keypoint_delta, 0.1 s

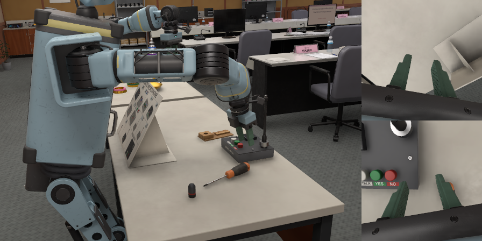R 222 510 1224, 22 97 12, 49 0 -87, 46. L -49 276 1693, 1 100 0, -57 1 -82, 34. Base. Camera 608, -1 33 94, 100 4 0

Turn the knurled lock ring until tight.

R519505489498487529530487553 L500500500 B500500500
